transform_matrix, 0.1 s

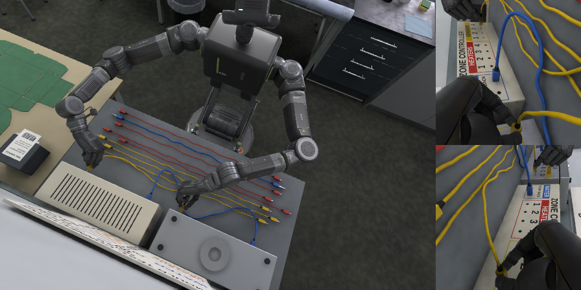R 691 -340 58, 70 3 -71, -1 100 4, 0, tips 15 36 124, 16 58 126, 7 45 62, -10 43 56, -22 42 51. L 687 50 59, 72 0 -69, -2 100 -3, 1, tips 15 -34 125, 17 -57 126, 7 -44 67, -10 -42 59, -21 -41 53. Base. Camera 819 133 951, -42 -6 -90, -39 91 12
right matrix: -0.712 -0.005 0.702 0.691 0.025 0.999 0.033 -0.340 -0.701 0.041 -0.712 0.058; gripper: 0.000; thumb: 0.015 0.036 0.124; index: 0.016 0.058 0.126; middle: 0.007 0.045 0.062; ring: -0.010 0.043 0.056; little: -0.022 0.042 0.051
left matrix: -0.691 -0.023 0.722 0.687 -0.039 0.999 -0.004 0.050 -0.721 -0.031 -0.692 0.059; gripper: 0.001; thumb: 0.015 -0.034 0.125; index: 0.017 -0.057 0.126; middle: 0.007 -0.044 0.067; ring: -0.010 -0.042 0.059; little: -0.021 -0.041 0.053
base: 0.000 0.000 0.000

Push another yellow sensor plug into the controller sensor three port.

right matrix: -0.712 -0.006 0.702 0.696 0.024 0.999 0.033 -0.340 -0.701 0.040 -0.712 0.058; thumb: 0.018 0.050 0.120; index: 0.018 0.044 0.121
left matrix: -0.691 -0.023 0.722 0.693 -0.039 0.999 -0.005 0.049 -0.721 -0.032 -0.692 0.059; gripper: 0.000; thumb: 0.017 -0.042 0.123; index: 0.017 -0.050 0.124; middle: 0.007 -0.044 0.066
